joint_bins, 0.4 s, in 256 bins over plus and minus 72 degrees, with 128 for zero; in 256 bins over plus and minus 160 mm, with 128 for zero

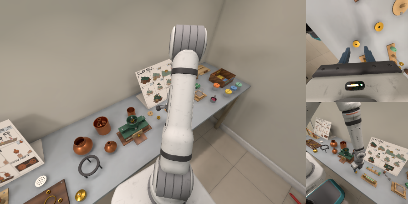R joints 38 36 128 0 16 -113, 381 -251 62, 1 0 -100, 96 -27 1, 43. Torso joints 518. Base. Camera -7 109 790, 59 -35 -73, -50 -86 0

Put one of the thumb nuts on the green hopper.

128 129 127 129 128 126 100 128 128 128 128
